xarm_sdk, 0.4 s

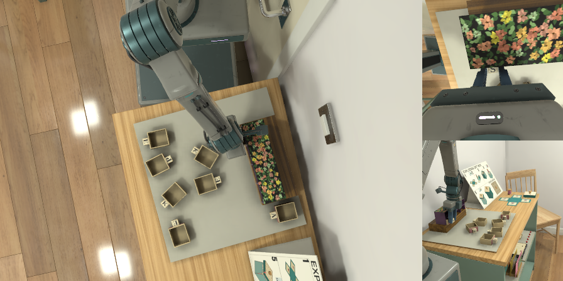R 465 150 875, -3 16 -99, 98 18 0, 26. Camera 559 80 2214, -7 0 -100, 9 100 -1
arm.set_servo_cartesian([465.4, 150.1, 874.5, -179.9, -9.3, 100.2])
arm.set_gripper_position(198)

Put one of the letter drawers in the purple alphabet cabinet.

arm.set_servo_cartesian([463.5, 162.7, 873.9, -179.6, -10.0, 100.2])
